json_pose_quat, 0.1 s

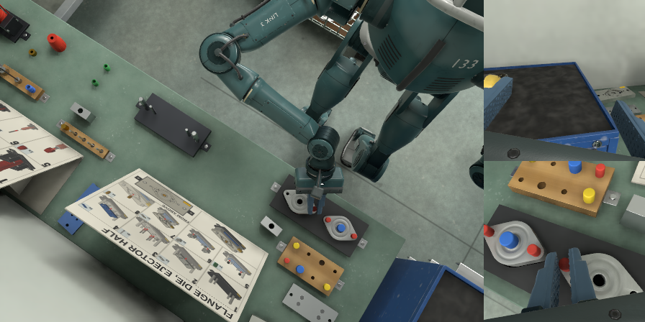R 462 1 858, 54 37 -76, 56 -83 -1, 12. L 345 421 1116, 99 -13 -7, -15 -96 -25, 110. Base. Camera 620 -114 1902, -15 -10 -98, -55 84 0
{"right": {"position": [0.462, 0.001, 0.858], "rotation": [0.104, -0.897, -0.273, -0.331], "gripper": 0.012}, "left": {"position": [0.345, 0.421, 1.116], "rotation": [0.041, -0.717, 0.142, -0.681], "gripper": 0.110}, "base": [0.000, 0.000, 0.000]}

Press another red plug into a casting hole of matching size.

{"right": {"position": [0.462, 0.001, 0.849], "gripper": 0.000}}
